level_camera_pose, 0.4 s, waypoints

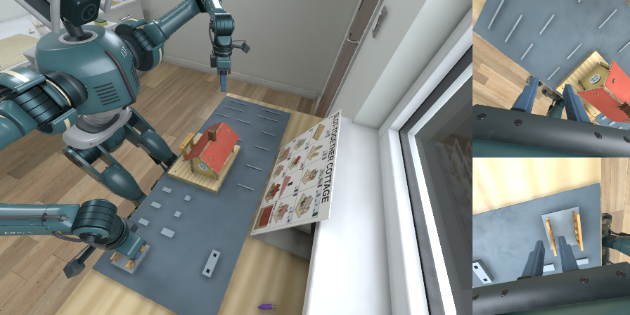R -249 602 171, -1 100 1, -93 -1 37, 24. L -29 448 751, 1 100 -1, 11 -2 -99, 42. Base. Camera 679, 4 76 65, 100 -5 0
R438650293499600501407499537024 L493612438501600499511498401042 B500500500

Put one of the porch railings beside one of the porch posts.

R438656293499600501407499537024
